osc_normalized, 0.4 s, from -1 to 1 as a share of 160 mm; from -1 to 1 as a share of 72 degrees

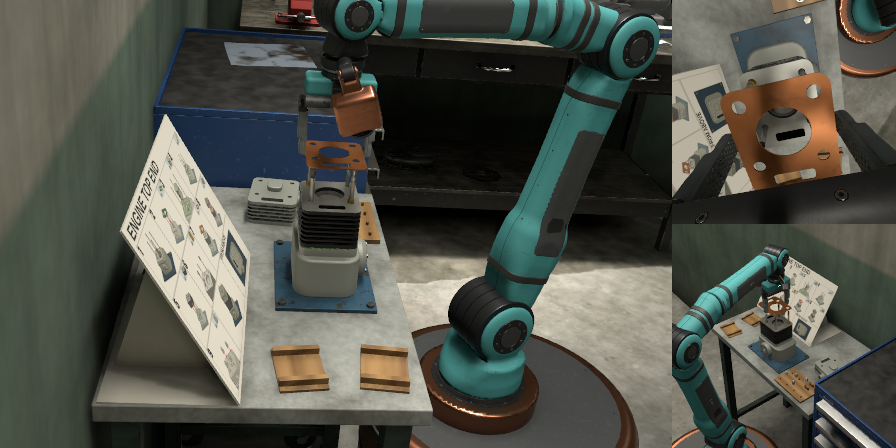R 440 104 250, 0 1 -100, -100 7 0, 96. Camera 665 1305 728, -17 -88 -45, -98 15 9

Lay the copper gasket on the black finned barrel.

[-0.001, -0.014, -0.020, 0.000, -0.004, 0.001, -0.69]
